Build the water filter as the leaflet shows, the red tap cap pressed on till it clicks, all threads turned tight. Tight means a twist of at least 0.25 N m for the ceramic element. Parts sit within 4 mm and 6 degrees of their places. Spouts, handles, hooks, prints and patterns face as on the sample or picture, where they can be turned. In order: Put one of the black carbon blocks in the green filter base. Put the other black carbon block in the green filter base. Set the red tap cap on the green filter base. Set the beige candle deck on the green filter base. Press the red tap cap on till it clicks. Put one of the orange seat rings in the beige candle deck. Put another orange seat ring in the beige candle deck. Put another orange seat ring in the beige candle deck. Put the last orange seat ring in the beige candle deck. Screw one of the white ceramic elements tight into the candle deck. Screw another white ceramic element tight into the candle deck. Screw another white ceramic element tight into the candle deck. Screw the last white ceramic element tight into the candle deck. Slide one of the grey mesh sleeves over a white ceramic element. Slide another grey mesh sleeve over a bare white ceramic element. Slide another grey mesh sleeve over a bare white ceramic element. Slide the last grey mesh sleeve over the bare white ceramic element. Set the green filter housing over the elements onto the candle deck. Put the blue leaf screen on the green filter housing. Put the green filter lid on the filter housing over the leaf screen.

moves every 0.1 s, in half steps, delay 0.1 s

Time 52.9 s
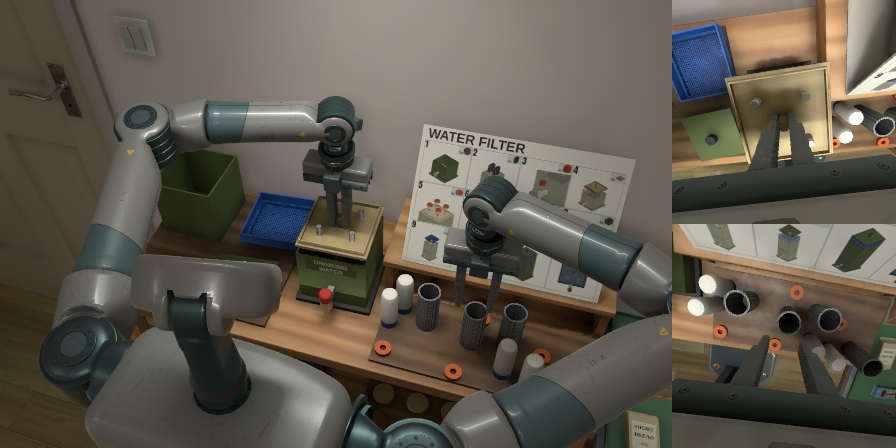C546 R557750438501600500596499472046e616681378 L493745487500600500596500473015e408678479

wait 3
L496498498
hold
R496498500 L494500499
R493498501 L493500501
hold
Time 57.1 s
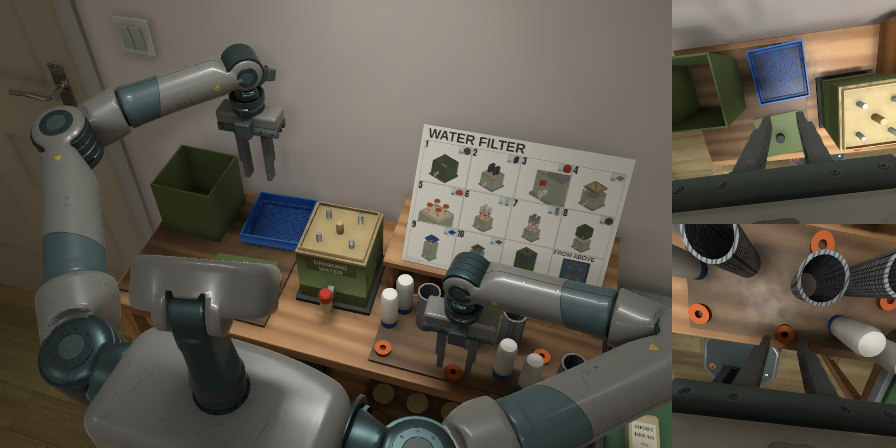C546 R548779423500600500596500471043e617697376 L447733514501600499596499472039e374676474

L377522569502500501504
R499498497 L378524568
L378526568
L381530567e467514486
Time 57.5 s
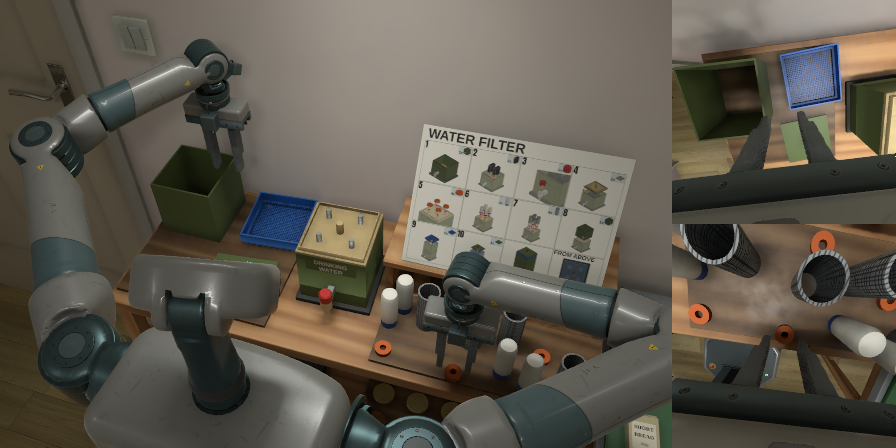C546 R548779423500600500596500471043e617697376 L428737526501600499596499472043e364679471

L384534566e477514492
L396536559e486516497
L412536547502500501503
L442526530
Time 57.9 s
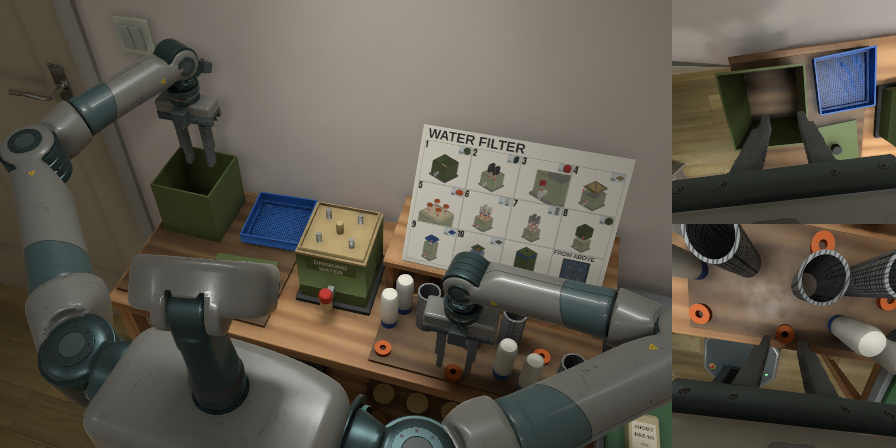C546 R548779423500600500596500471043e617696376 L410743537501600499596499472043e359682469

L469514515
hold
hold
hold
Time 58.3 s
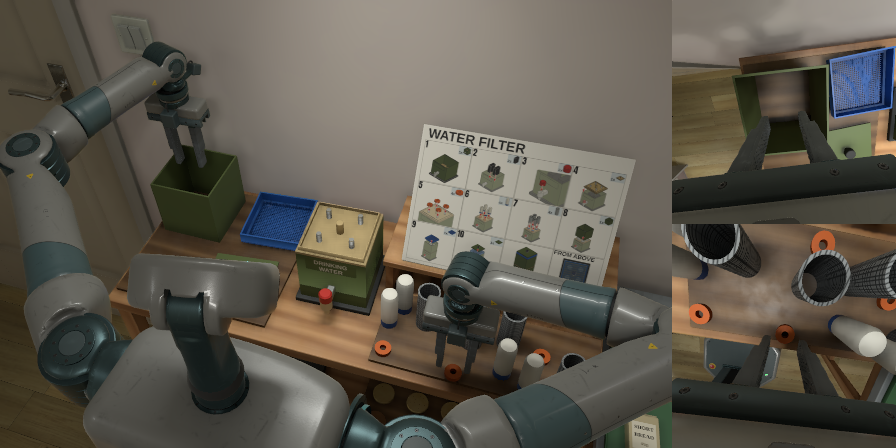C546 R548779423500600500596500471043e617696376 L405746540501600500596499472046e358684468

hold
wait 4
R504500497 L505496496
hold
L505496496
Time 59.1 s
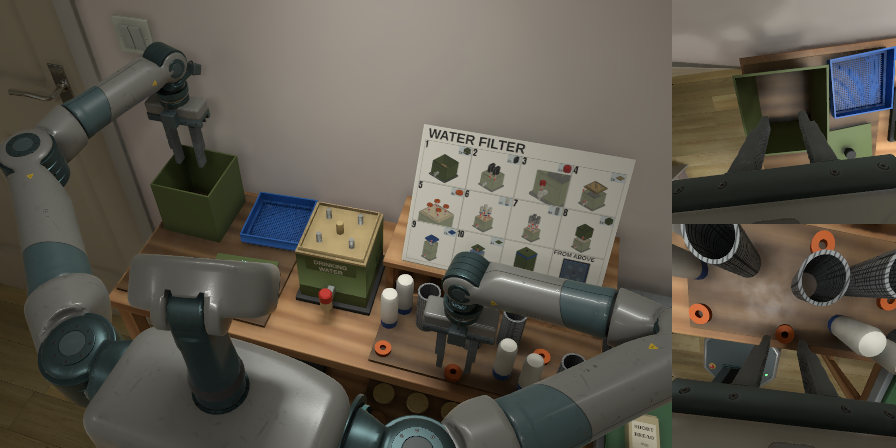C546 R548779423500600500596500471043e617696376 L405746540500600500596500472046e358684468

L504496497
hold
hold
hold
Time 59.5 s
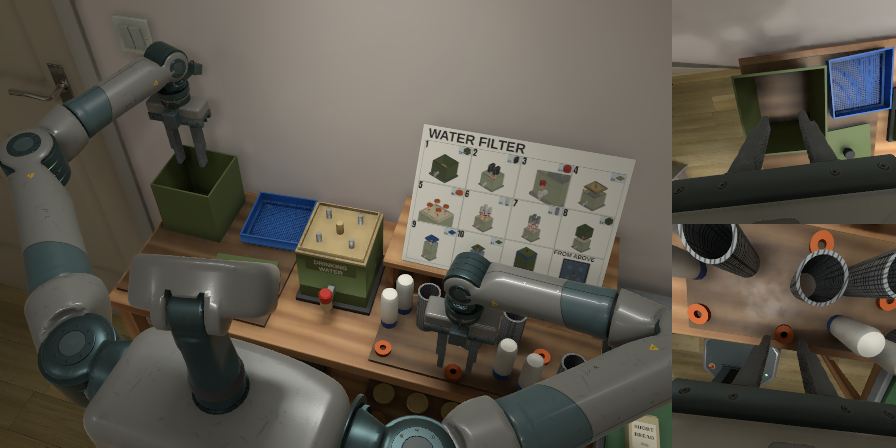C546 R548779423500600500596500471043e617696376 L405745540500600500596500472046e358684468

R499520497502502501500
R498542499502504501500
R499556497
R498554499
R499538497
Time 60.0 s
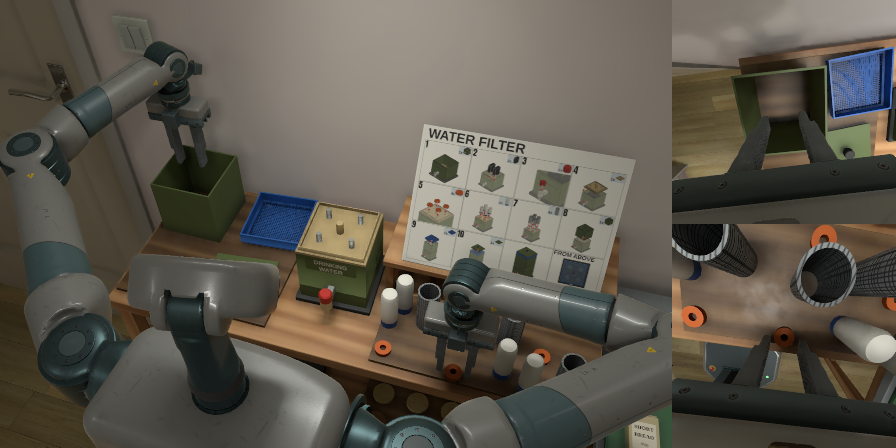C546 R548784423500600500595500470043e617700376 L405745540500600500596500472046e358684468

hold
hold
R501500498500500500485
hold
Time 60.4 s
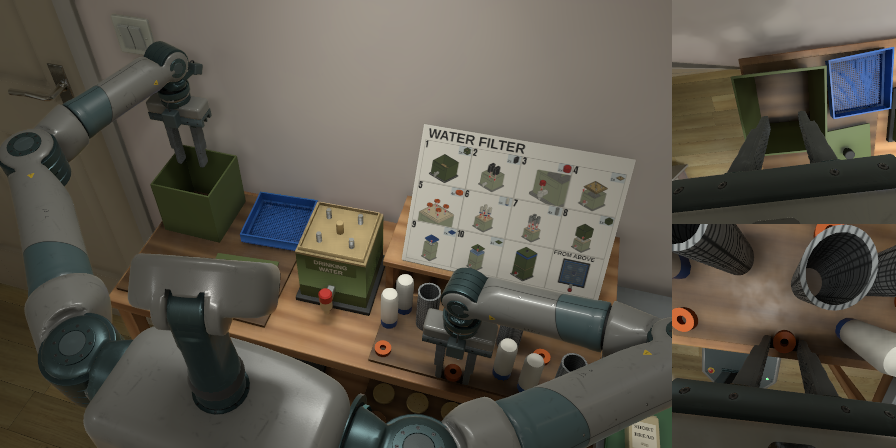C546 R548789423500600500595500469043e617703376 L405745540500600500596500472046e358684468

hold
hold
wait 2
R498470499
R495440504502502501500
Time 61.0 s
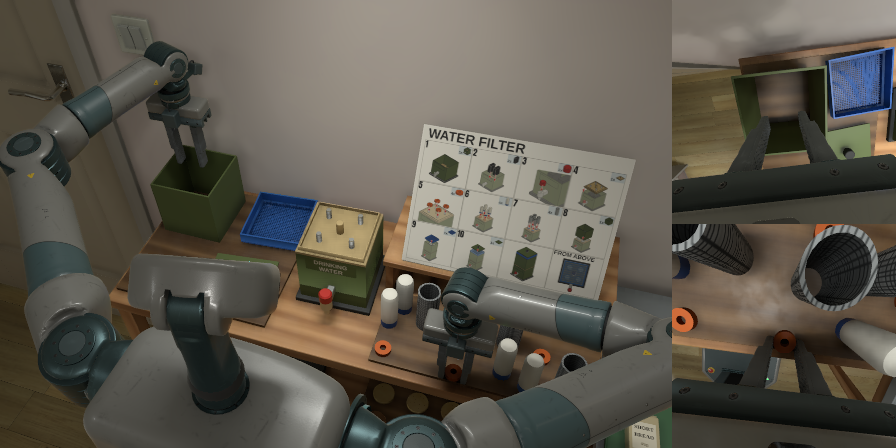C546 R548789423500600500595500469033e617703376 L405745540500600500596500472046e358684468

R483410523502508501500
R471398541500514500500e479442546 Le507504504
R457394561500518500500e464436569
R450396573498522499500
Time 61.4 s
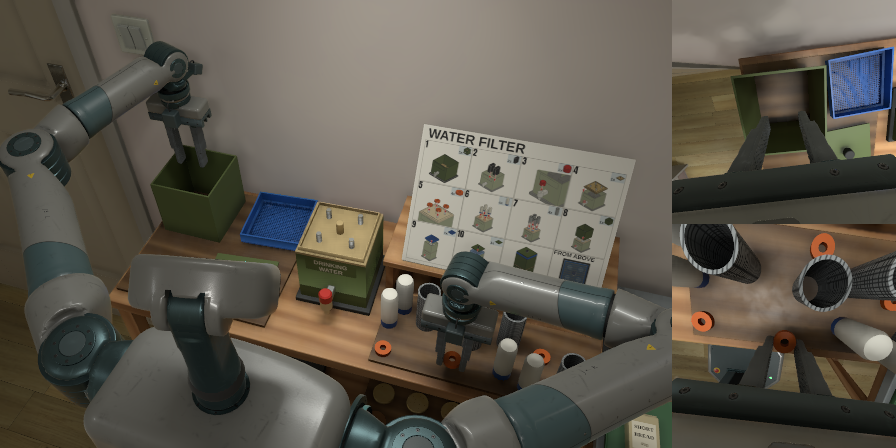C546 R546778426500600501594501466033e616697378 L405745539500600500596500472046e358684468

R444400581500524500500
R442404584500526500500
R438408587500528500500
R437412589500528500500
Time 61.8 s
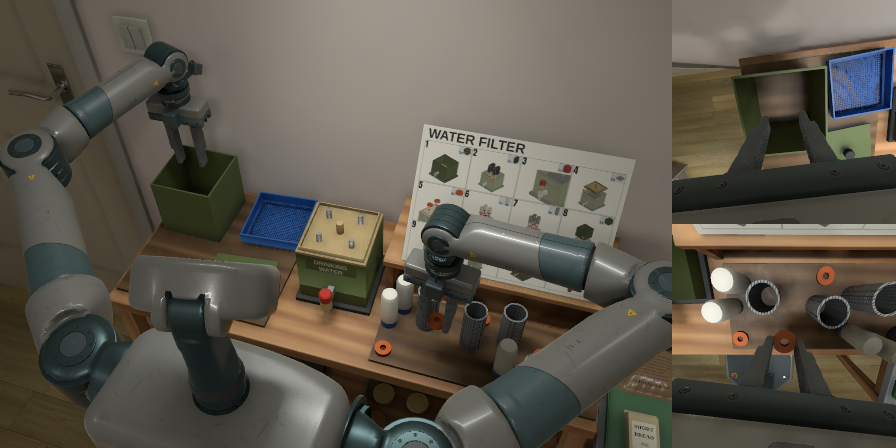C546 R538762438500600500589500455033e609687391 L405745540500600500596500472046e358685468

R435416592502530501500
R434420594502530501500e423450577
R433424596502530501500
R434426598502530501500
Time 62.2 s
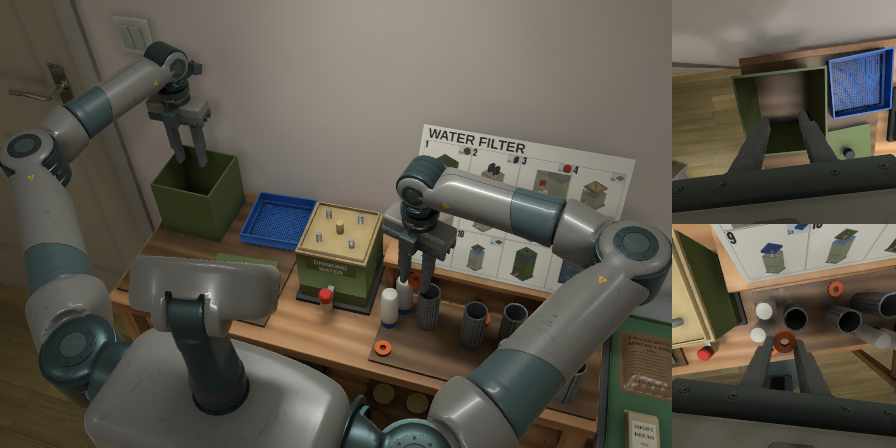C546 R528749453500600500581500441033e598679404 L405745540500600500596500472046e358685468

R433432600502532501500
R431438601503532499500
R429448605503534499500
R428460606503534499500
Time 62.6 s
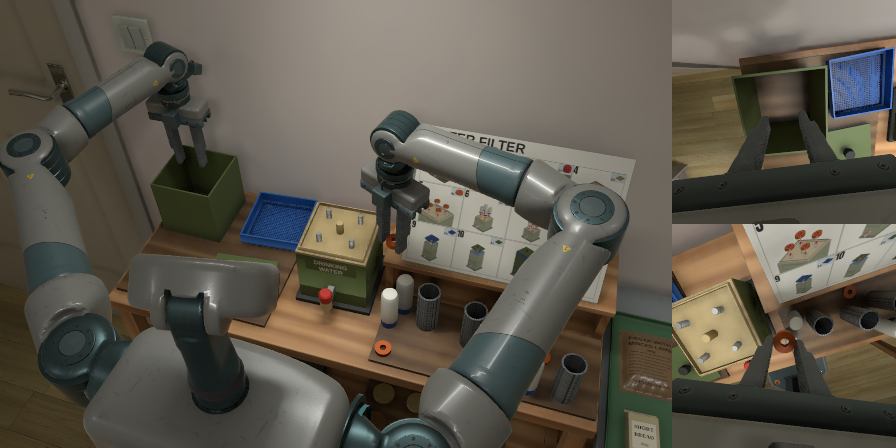C546 R518738469500600500569500428033e584672415 L405746540500600500596500472046e358684468

R428486606503534499500
R433514600503532499500
R449546577503524499500
R467564551502516501500
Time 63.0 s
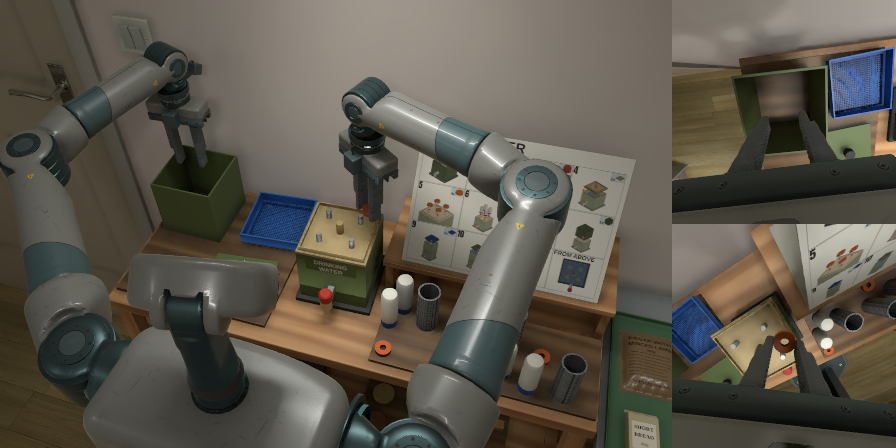C546 R506734486500600499555499417033e566671426 L405745540500600500596500472046e358684468

R485556524
hold
hold
hold
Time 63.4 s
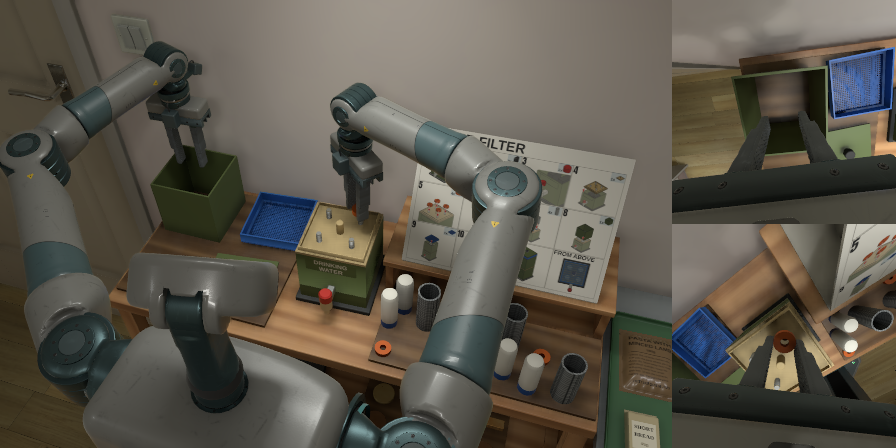C546 R502743493500600500549500413033e560676430 L405746540500600500596500472046e358684468

hold
hold
R504502497
R505504496
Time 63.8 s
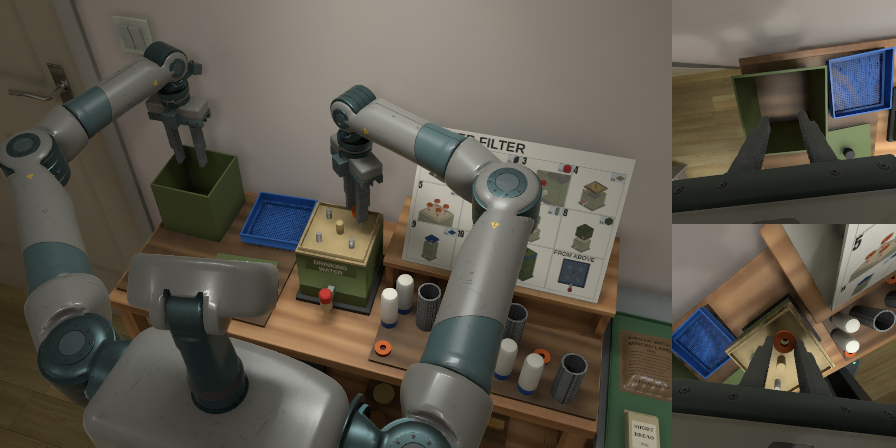C546 R501743493500600500549500413033e560676430 L405745540501600500596500472046e358684468

R505510496
R503514495
R502522496e495510504
R502528496
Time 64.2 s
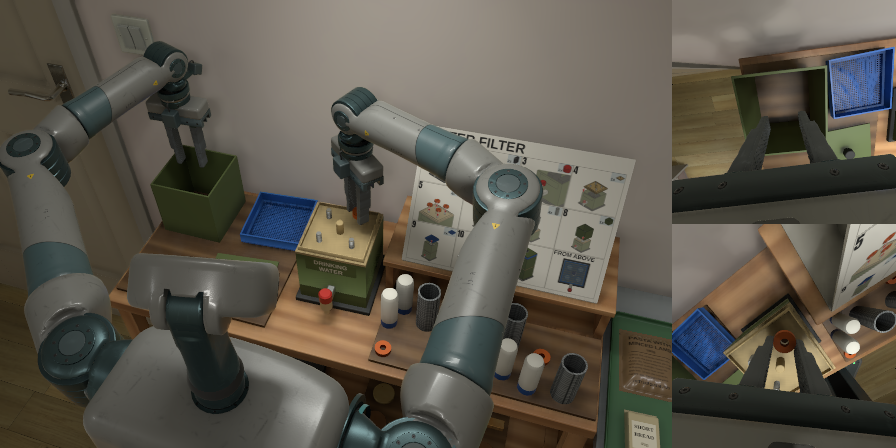C546 R502745493500600500549500413033e560677430 L405745540500600500596500472046e358684468

R501532498
R502534496
R502526496
hold
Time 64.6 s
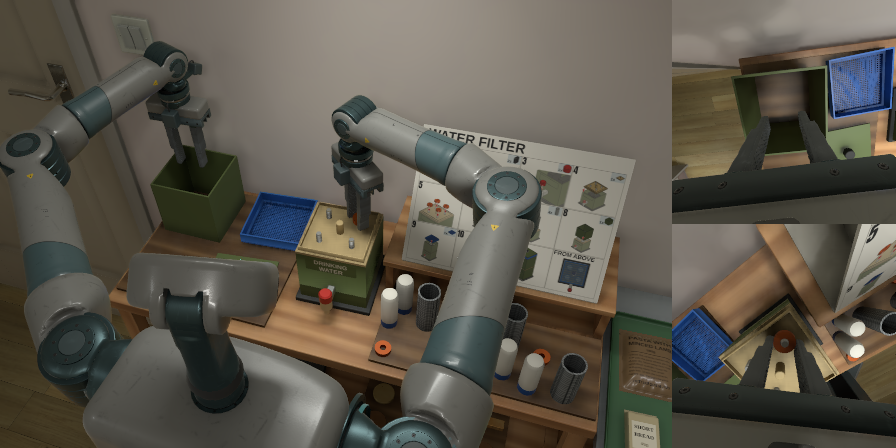C546 R502750493500600500549500413033e561679431 L405745540500600500596500472046e358684468

hold
hold
hold
R500504496500500500510
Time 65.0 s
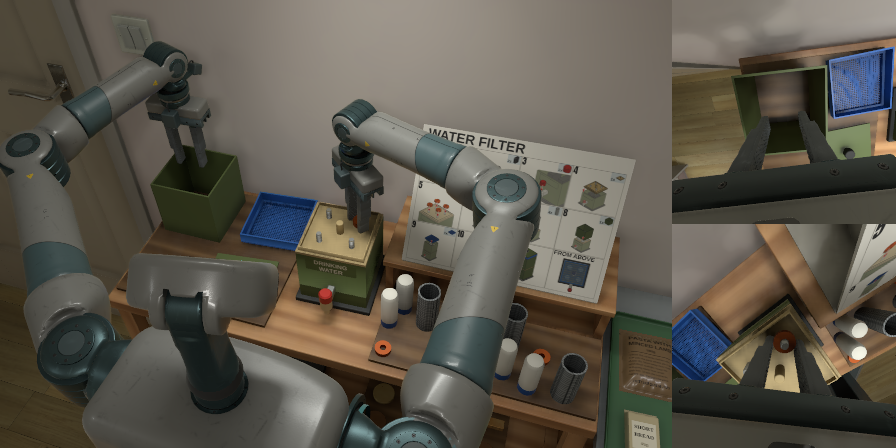C546 R502751493500600500549500413033e561680431 L405745540501600500596500472046e358684468

R500504496500500500504
R500498496
R502472492
R504444484
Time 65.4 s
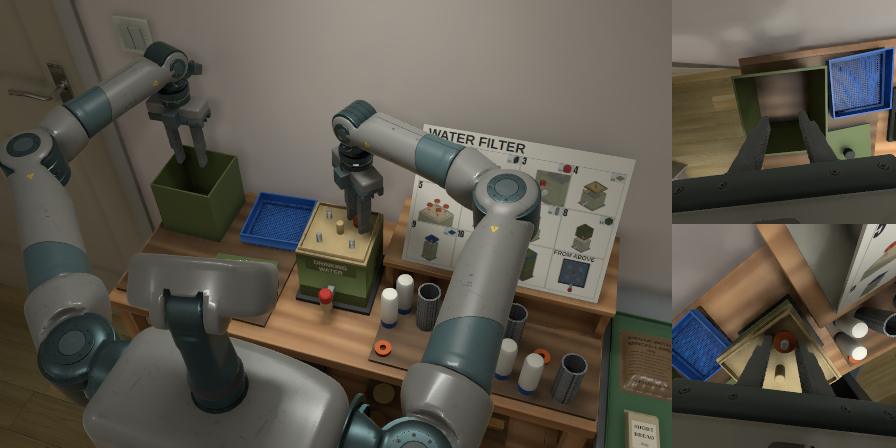C546 R502751493500600500549500413037e561680431 L405746540500600500596500472046e358684468

R511422456502498501500
R520424422500496500500
R529448390500494500503
R534476372500494500500
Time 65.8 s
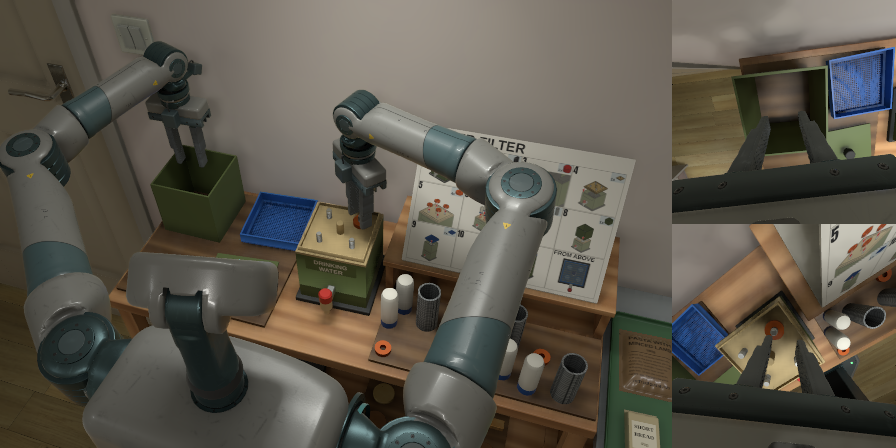C546 R504741486500600501550501413039e565674428 L405745540501600500596499472046e358684468

R536506365500494500500
R534526364498494499500e581504449
R533544365498492499500e575514450
R532554367497492501503e570522452
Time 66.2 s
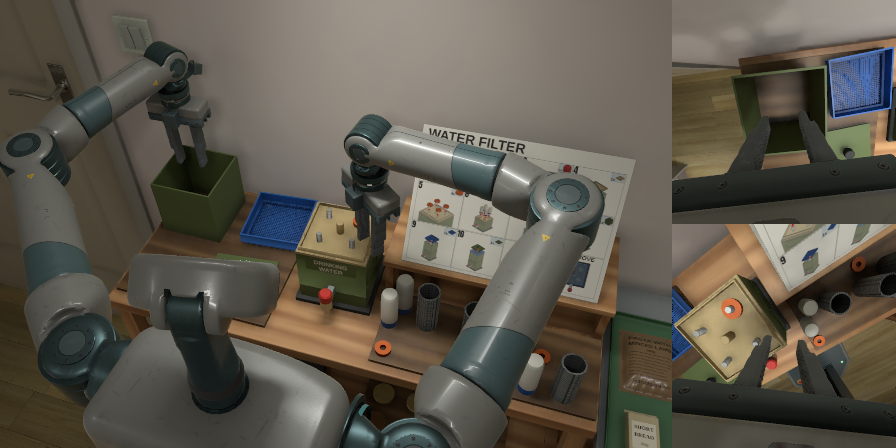C546 R509741466500600501553501415040e578672419 L405745540500600500596500472046e358684468

R532568372497492501500
R530576379497494501500
R525582402
R518578426
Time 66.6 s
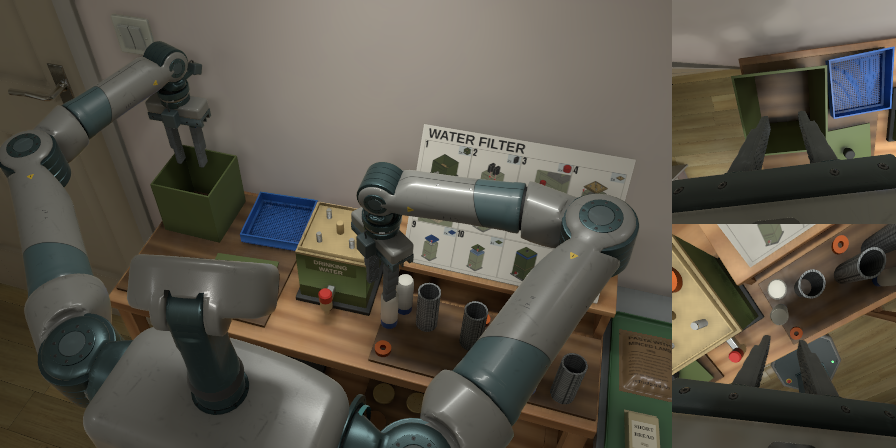C546 R513752446500600501556501417043e589676412 L405745540501600500596499472046e358684468

R509556455497498501500
hold
hold
hold
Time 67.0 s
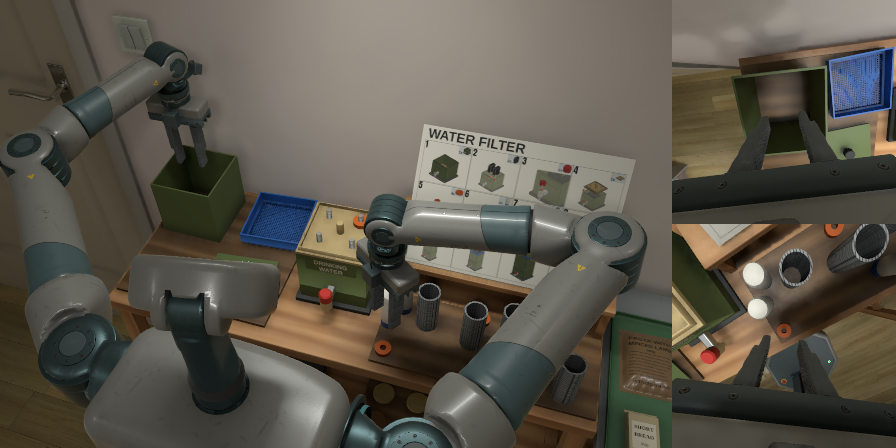C546 R515761440500600500557500418043e593682409 L405745540500600500596500472046e358684468

hold
R502524496
R504548497
R503576495
R502592496e498558508
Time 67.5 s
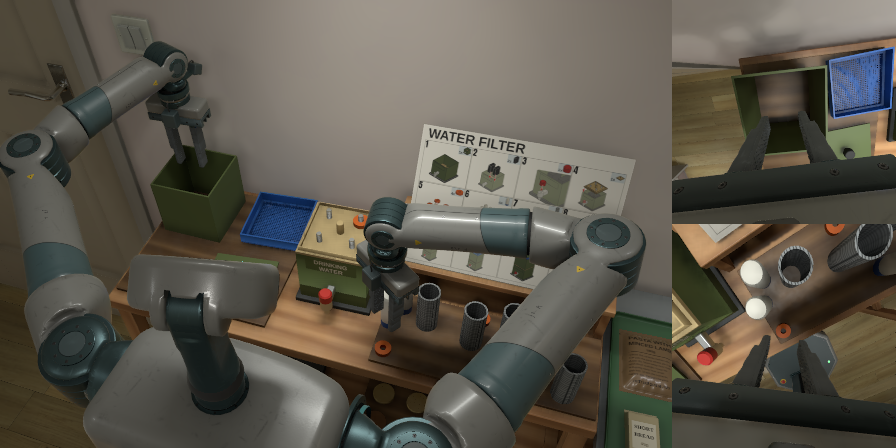C546 R515764439500600500557500418043e594684409 L405745540500600500596500472046e358684468

R502602496
R502602496503498499500
R500590496
R502574496
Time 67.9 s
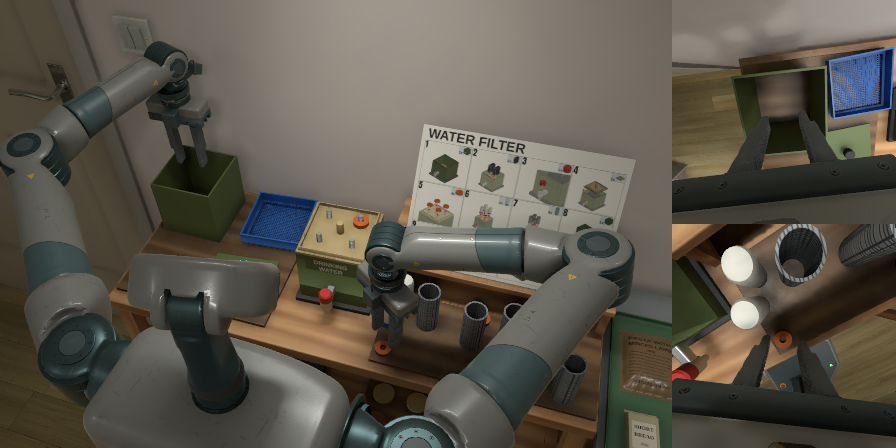C546 R515779439500600500557500418043e593694411 L405745540500600500596500472046e358684468

R501546498
R501524498
hold
R502502496500500500485
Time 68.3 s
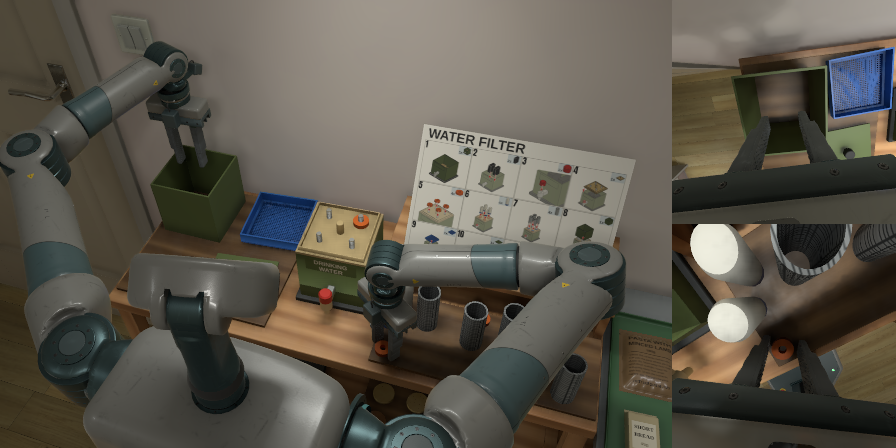C546 R515789439500600500558500418043e592701411 L405745540500600500596500472046e358684468

hold
R502498496
hold
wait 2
R501470498
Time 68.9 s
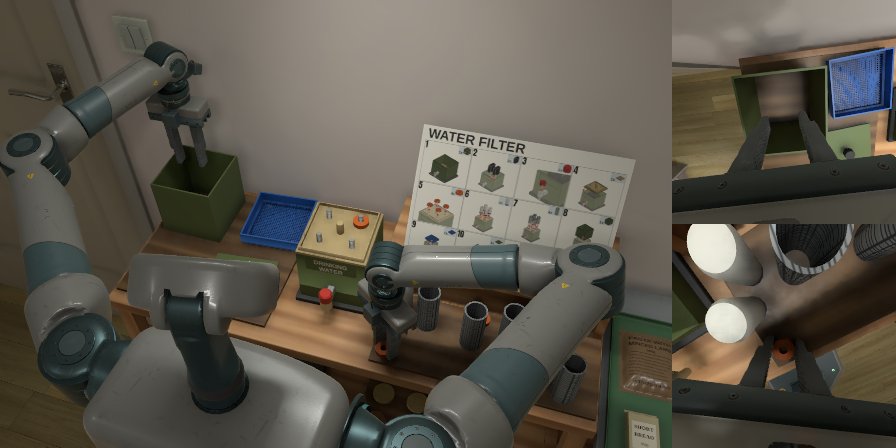C546 R515789439500600500558500418033e593701411 L405745540500600500596500472046e358684468

R500440500
R494406506e499436502 Le507504504
R489386512500502500500e492422507
R480374523
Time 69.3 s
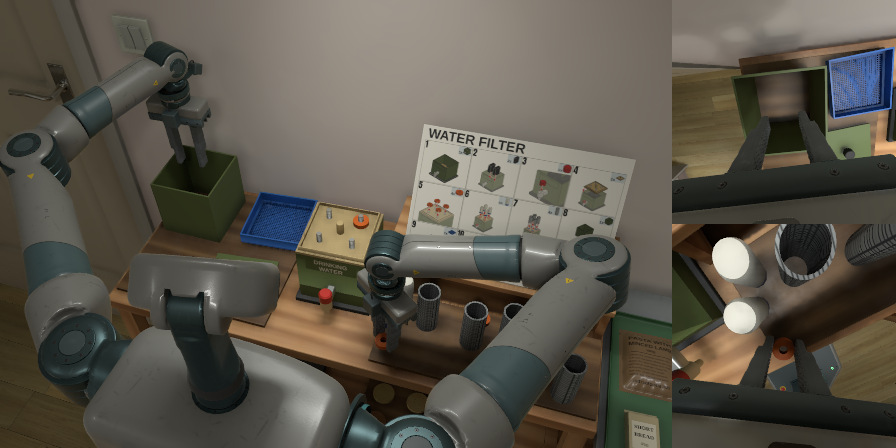C546 R515780440500600501558500418033e593696411 L405745540500600500596500472046e358684468

R473372533500504500500
R463376546
R456382555500504500500
R451390564500504500500
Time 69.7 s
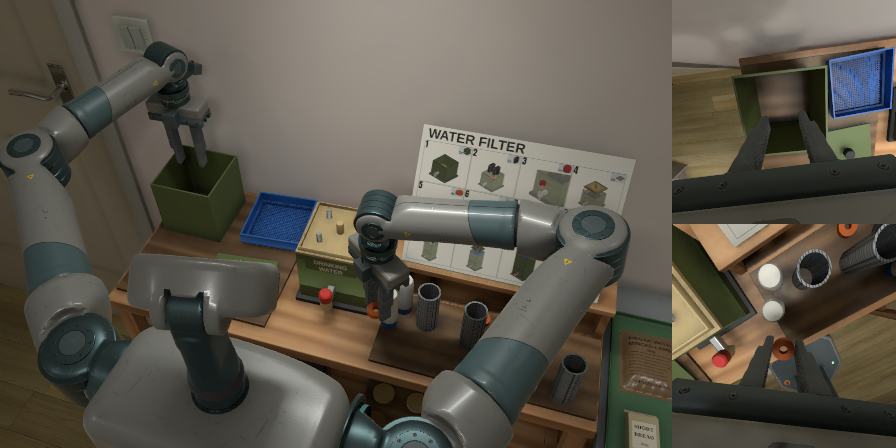C546 R511760446500600501556500417033e589683413 L405745540500600500596500472046e358684468

R444398572500506500500
R439408578500506500500e421450543
R433418584502506501500e414454544
R429430591502506501500
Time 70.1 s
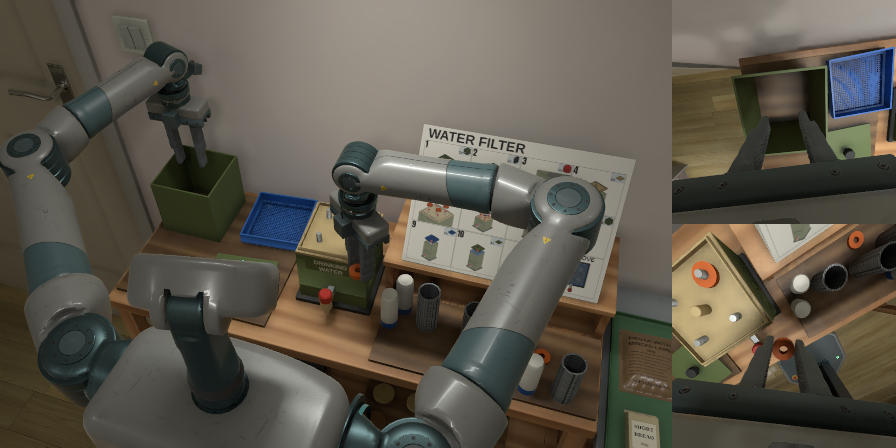C546 R502744458501600500554499416033e579674419 L405745540500600500596500472046e358684468

R426444596502508501500
R423466599502508501500
R426492596502508501500
R440526576
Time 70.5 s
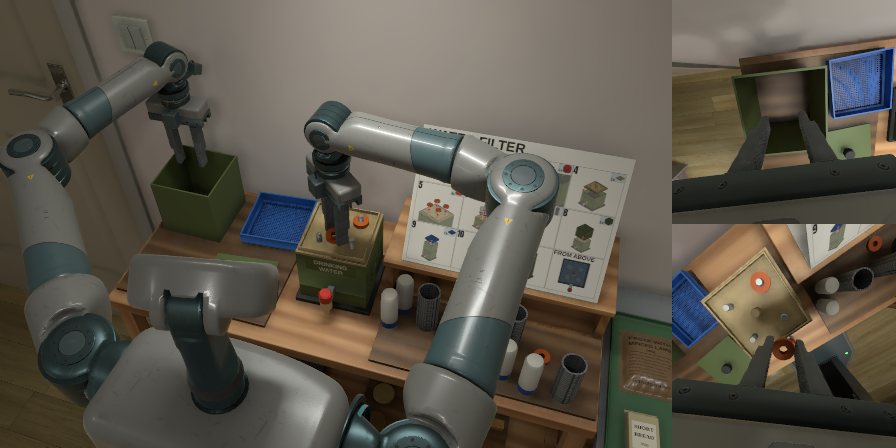C546 R490736473500600499550499414033e564669427 L405745540500600500596500472046e358685468

R459550553
R480548528
hold
hold
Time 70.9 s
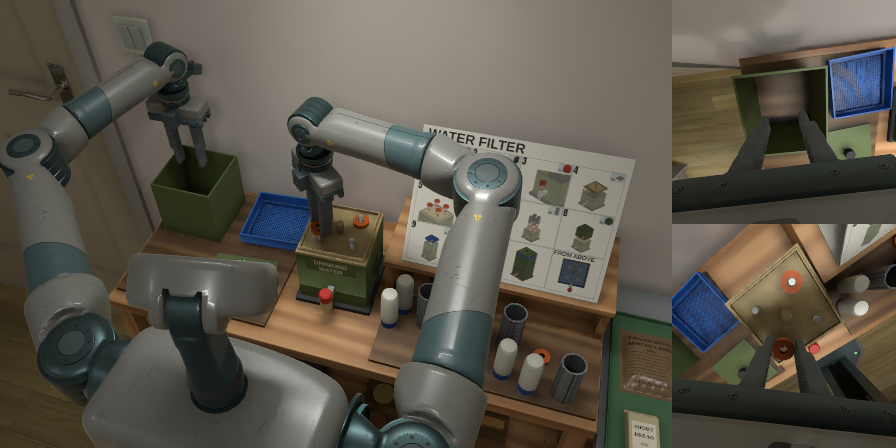C546 R483742482500600500549500413033e553673432 L405746540500600500596500472046e358685468

hold
hold
hold
R499502497501502498500
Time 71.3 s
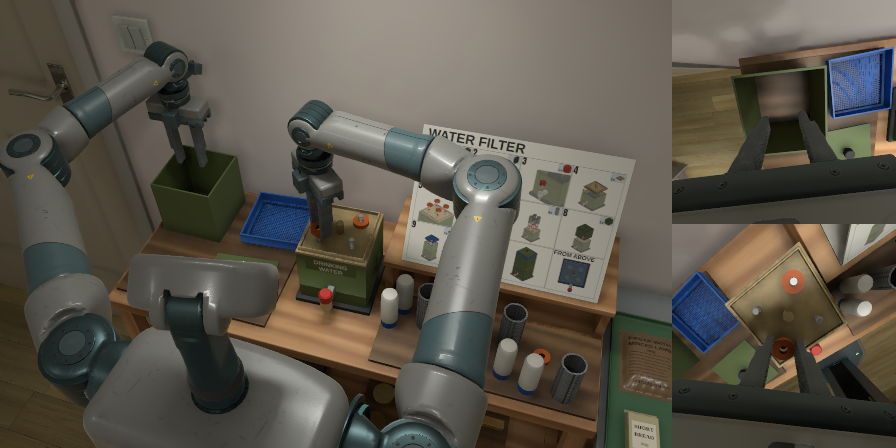C546 R483743482500600500549500413033e553674433 L405745540500600500596500472046e358685468

R500504496
R500508496
R500514496
R500522496
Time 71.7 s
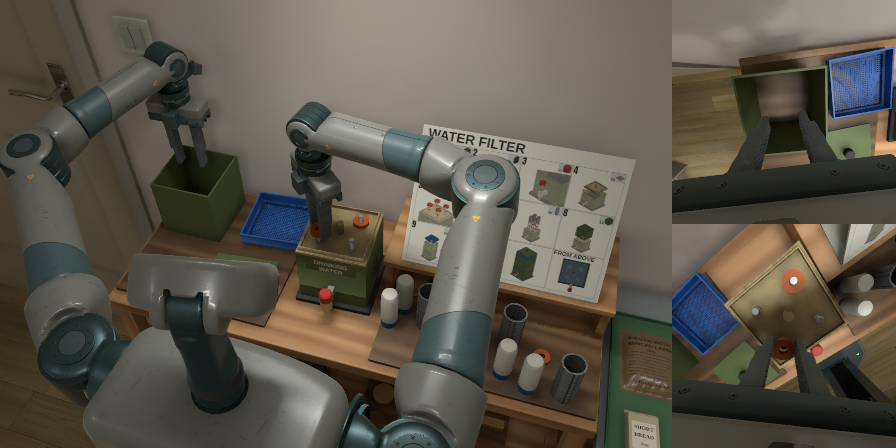C546 R483744482501600500548500412033e552674433 L405745540500600500596500472046e358685468

R502528496
R502532496
R502534496
R502524496
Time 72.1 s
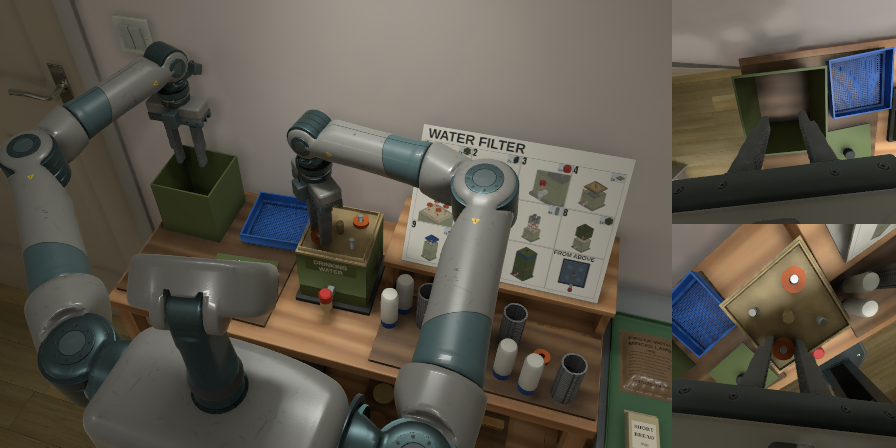C546 R483749482501600500548500412033e552677433 L405745540500600500596500472046e358685468

hold
hold
hold
hold
R502504496500500500510
